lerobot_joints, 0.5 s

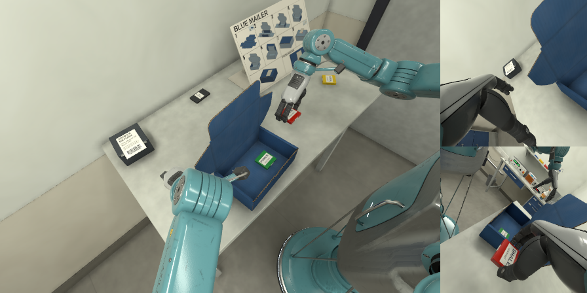R joints 51 23 -36 91 76 -92 -50, 469 -98 133, 0 1 -100, -8 100 1, 50, tips 16 10 125, 21 75 125, 4 75 125. L joints 65 78 -60 131 54 -75 60, 438 328 202, 0 1 -100, -100 -10 0, 96, tips 15 12 123, 21 -105 125, 4 -106 126. Torso joints 359. Base. Camera 215 364 675, 48 -32 -82, -66 -75 -10
{"right_j1.pos": 50.8, "right_j2.pos": 23.0, "right_j3.pos": -36.0, "right_j4.pos": 90.5, "right_j5.pos": 75.9, "right_j6.pos": -92.4, "right_j7.pos": -49.8, "right_grip.pos": 52, "right_thumb_x.pos": 15.9, "right_thumb_y.pos": 9.8, "right_thumb_z.pos": 124.6, "right_index_x.pos": 20.6, "right_index_y.pos": 75.2, "right_index_z.pos": 125.3, "right_middle_x.pos": 3.6, "right_middle_y.pos": 75.2, "right_middle_z.pos": 125.3, "left_j1.pos": 65.1, "left_j2.pos": 77.5, "left_j3.pos": -59.8, "left_j4.pos": 130.8, "left_j5.pos": 53.9, "left_j6.pos": -75.2, "left_j7.pos": 59.9, "left_grip.pos": 100, "left_thumb_x.pos": 14.8, "left_thumb_y.pos": 11.8, "left_thumb_z.pos": 123.1, "left_index_x.pos": 21.1, "left_index_y.pos": -104.8, "left_index_z.pos": 124.5, "left_middle_x.pos": 3.7, "left_middle_y.pos": -106.2, "left_middle_z.pos": 125.5, "t1.pos": 359.2, "forward.pos": 0.0, "left.pos": 0.0, "turn_left.pos": 0.0}

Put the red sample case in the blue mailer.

{"right_j1.pos": 52.3, "right_j2.pos": 9.6, "right_j3.pos": -44.4, "right_j4.pos": 88.6, "right_j5.pos": 67.3, "right_j6.pos": -87.5, "right_j7.pos": -40.9, "right_grip.pos": 37, "right_thumb_x.pos": 16.9, "right_thumb_y.pos": 32.1, "right_thumb_z.pos": 121.6, "right_index_x.pos": 20.3, "right_index_y.pos": 61.2, "right_index_z.pos": 122.4, "right_middle_x.pos": 4.0, "right_middle_y.pos": 66.6, "right_middle_z.pos": 123.3, "left_j1.pos": 65.1, "left_j2.pos": 77.5, "left_j3.pos": -59.8, "left_j4.pos": 130.8, "left_j5.pos": 53.9, "left_j6.pos": -75.2, "left_j7.pos": 59.9, "left_grip.pos": 100, "left_thumb_x.pos": 14.8, "left_thumb_y.pos": 11.8, "left_thumb_z.pos": 123.2, "left_index_x.pos": 20.9, "left_index_y.pos": -105.4, "left_index_z.pos": 124.7, "left_middle_x.pos": 3.4, "left_middle_y.pos": -105.5, "left_middle_z.pos": 125.5, "t1.pos": 359.2, "forward.pos": -0.1, "left.pos": 0.2, "turn_left.pos": 0.0}
